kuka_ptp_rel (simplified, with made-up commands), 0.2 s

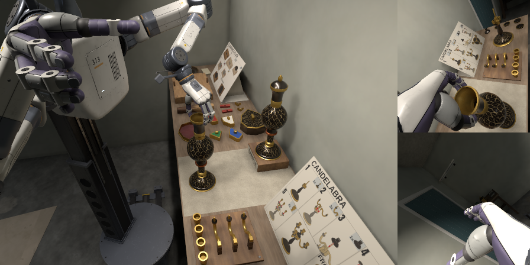R joints 66 69 -16 128 21 -99 136, 492 -452 802, 100 -1 2, -1 -100 0, 96, tips 15 -12 123, 21 106 124, 4 106 125, -13 107 122, -28 104 102. L joints 108 35 -116 135 50 -64 90, 426 55 357, 0 1 -100, -92 38 0, 60, tips 16 -10 125, 24 -86 126, 6 -86 125, -10 -40 62, -21 -39 56. Torso joints 885. Base. Camera 665 -672 884, -25 75 -62, 96 28 -5

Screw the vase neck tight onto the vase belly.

R: PTP_REL {A1 -0.27, A2 0.15, A3 0.13, A4 0.02, A5 0.04, A6 0.16, A7 0.13}
L: PTP_REL {A1 3.77, A2 2.70, A3 -5.06, A4 -3.21, A5 7.53, A6 16.80, A7 -24.24}
L: GRIP(45.3)
L: SET_ring({ring_x 0.0, ring_y 0.1, ring_z -1.5})
